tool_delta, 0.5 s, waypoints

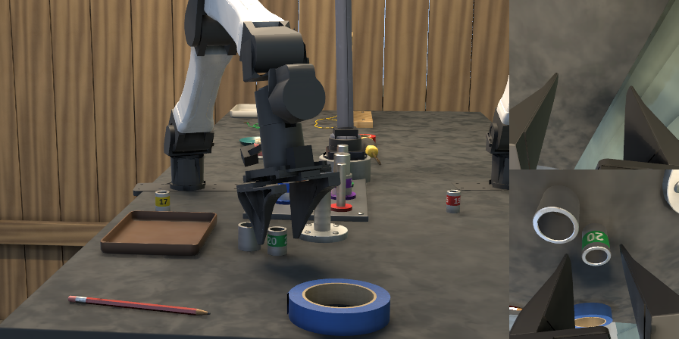R 30 317 1125, 12 97 -21, 87 -1 49, 54. L 467 237 1216, -1 100 1, 100 1 2, 75. Camera 349, 0 20 98, 100 0 0

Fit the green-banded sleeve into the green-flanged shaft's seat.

R503501505500500500494 L500500500
